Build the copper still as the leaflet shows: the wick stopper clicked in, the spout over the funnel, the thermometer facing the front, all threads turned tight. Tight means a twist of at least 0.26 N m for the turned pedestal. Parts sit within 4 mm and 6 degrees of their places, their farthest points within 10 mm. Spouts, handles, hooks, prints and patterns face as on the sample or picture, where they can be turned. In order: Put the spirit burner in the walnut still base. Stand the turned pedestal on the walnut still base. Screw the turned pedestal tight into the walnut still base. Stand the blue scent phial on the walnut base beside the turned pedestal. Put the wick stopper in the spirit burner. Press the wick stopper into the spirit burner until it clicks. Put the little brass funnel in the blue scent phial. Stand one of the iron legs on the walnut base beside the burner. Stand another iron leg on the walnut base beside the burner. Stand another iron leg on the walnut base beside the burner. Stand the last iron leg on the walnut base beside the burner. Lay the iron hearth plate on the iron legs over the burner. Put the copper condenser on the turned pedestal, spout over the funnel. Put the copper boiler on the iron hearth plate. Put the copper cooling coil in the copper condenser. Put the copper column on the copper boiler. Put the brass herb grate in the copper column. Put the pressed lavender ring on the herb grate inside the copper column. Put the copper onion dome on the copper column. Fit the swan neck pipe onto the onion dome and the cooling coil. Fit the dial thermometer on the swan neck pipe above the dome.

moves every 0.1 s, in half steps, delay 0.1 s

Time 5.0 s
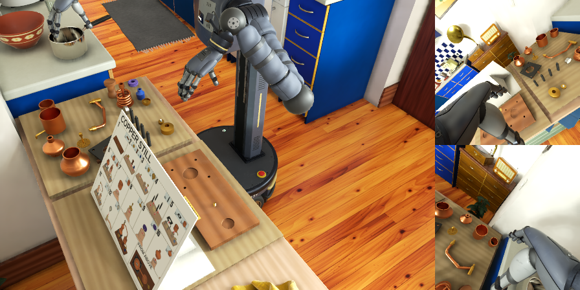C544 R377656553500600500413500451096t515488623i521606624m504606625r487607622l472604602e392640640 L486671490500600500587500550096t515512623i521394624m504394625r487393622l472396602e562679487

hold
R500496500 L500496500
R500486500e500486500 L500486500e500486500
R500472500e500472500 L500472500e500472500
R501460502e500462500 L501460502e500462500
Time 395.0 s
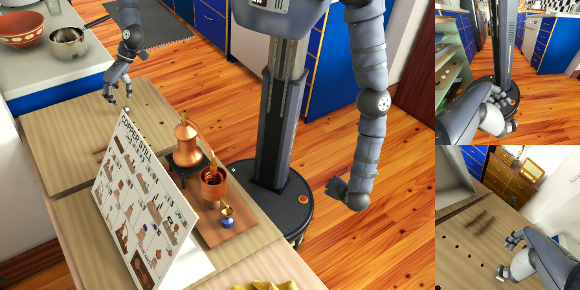C544 R414710528506600497420503439038t515520625i523573626m506573625r490540566l478539560e422602599 L618776478547579540565499424037t515479624i521428626m504427625r487427621l472425609e614672474

R496550544503502510500
R498540536504500507500
R500522519
R499506505
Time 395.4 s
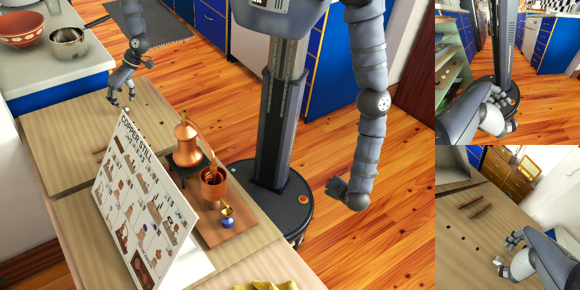C544 R413720537500600500420500440038t515520625i523573626m506573625r490540566l478539560e421606597 L618776478547579540565499424037t515479624i521428626m504427625r487427621l472425609e614672474

hold
hold
R501520502500502500500t500506500i500494500m500496500
R500540504
R500542504t500505500m500495501
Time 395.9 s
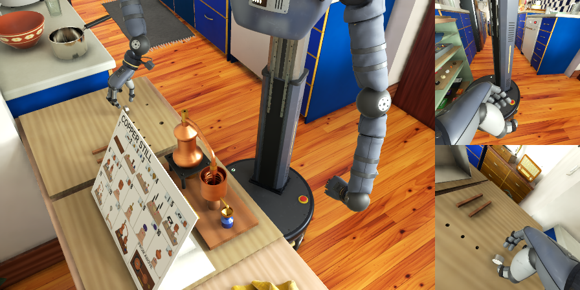C544 R412722538500600500419500441036t515521625i523572626m506572625r490540566l478539560e421608596 L618776478547579540565499424037t515479624i521428626m504427625r487427621l472425609e614672474

R498532501t500504499i500498499m500499500
R500518500t501510498i500495499m500496499r500501498l501501498
Rt500501500i501500500m500499500r500501500l501500500
Ri500501500r500500501
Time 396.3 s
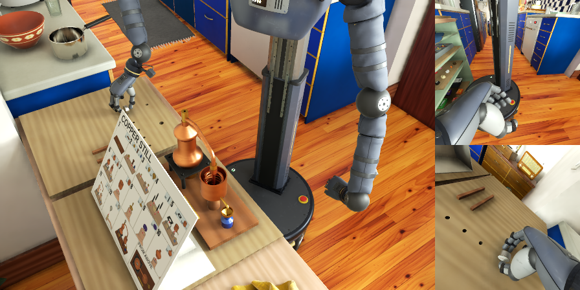C544 R412729538500600500419500441023t515529624i523566625m506568625r490540565l479539559e421613593 L618776477547579540565499424037t515479624i521428626m504427625r487427621l472425609e614672474

Rt499495501l500500501
Rt500503500i500496500m500496500
Rt500505500i500496500m500494500
R500500500t500505500i500496500
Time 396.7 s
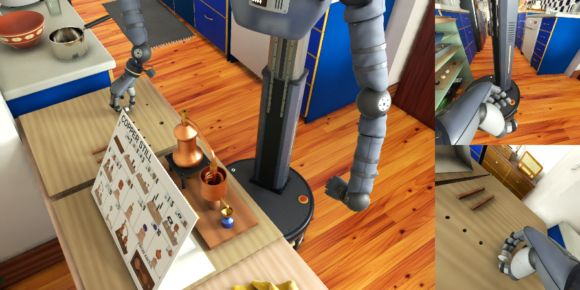C544 R412729538500600500419500441023t515528624i524566625m506566626r490540566l479539560e421613593 L618776478547579540565499424037t515479624i521428626m504427625r487427621l472425609e614672474

Rt500504500i500496500m500494500
Rt500504500i500496500m500494500
Rt500504500i500496500m500494500
Rt499500500i500496500
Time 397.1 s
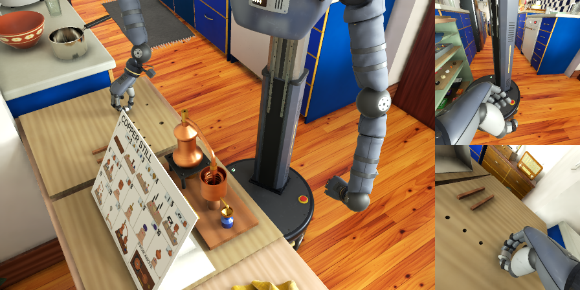C544 R412729538500600500419500441011t515534624i524560625m506559626r490540566l479539560e421613593 L618776478547579540565499424037t515479624i521428626m504427625r487427621l472425609e614672474

Rt500501499i499500500m500498499
Rt500509498i499498499m500496498r500500499l500500499
Rt501516495i499496498m499494497r500500497l500500497
Rt501519494i499493498m499492496l501500497
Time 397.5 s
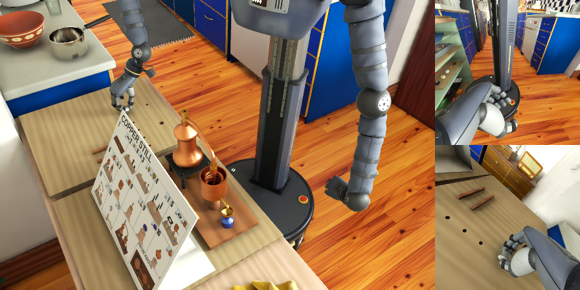C544 R412729538500600500419500441010t515533625i523559625m507557626r490540566l479539560e421613593 L618776478547579540565499424037t515479624i521428626m504427625r487427621l472425609e614672474

Rt501517494m499491496r500500497
R500496500i499491497r500500497l501501497
R500480500r500500497
R500460496r500500497l500500498
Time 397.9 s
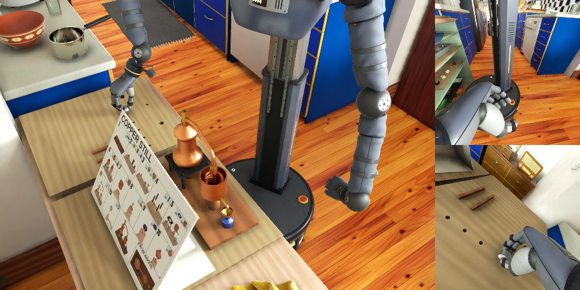C544 R412729538500600500419500441007t516536624i523559625m506557626r490540562l479539556e421613593 L618776478547579540565499424037t515479624i521428626m504427625r487427621l472425609e614672474

R505444478500492500500i499492497r500500497l500500498
R513434455500482500500
R521428438500472500500
R526426431500466500500t501517494r500501498l500501498
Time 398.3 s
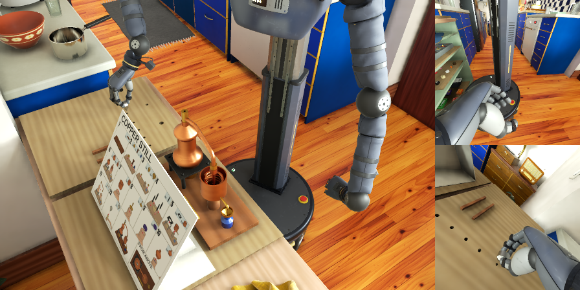C544 R414718533500600500423500436007t516536624i524558625m506557626r491540559l479540553e421606597 L618776478547579540565499424037t515479624i521428626m504427625r487427621l472425609e614672474

R531428435500464500500
R533430443500462500500
R534434452500462500500r499501499l500501499
R534438459500462500500
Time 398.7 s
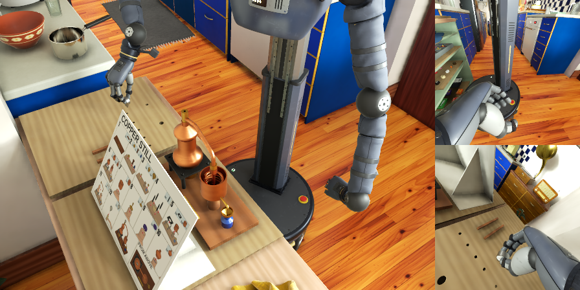C544 R420702519500600500443500418007t516536624i524558625m506557626r491541557l479541551e422601599 L618776477547579540565499424037t515479624i521428626m504427625r487427621l472425609e614672474

R535444465500462500500
R535448469500462500500r500502499
R534450475500462500500
R533452478500462500500
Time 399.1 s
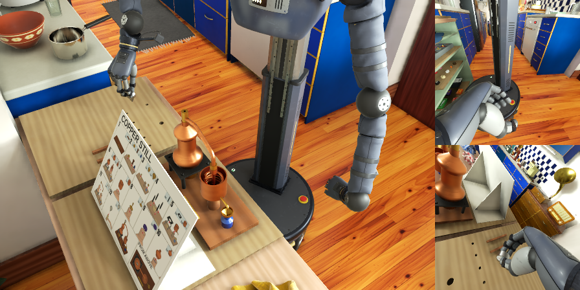C544 R428690511499600500468500405007t516536624i524558625m506557626r490542556l478542551e423598601 L618776478547579540565499424037t515479624i521428626m504427625r487427621l472425609e614672474

R534456479500462500500
R535458481500462500500
R534460482500462500500
R534462482502462499500
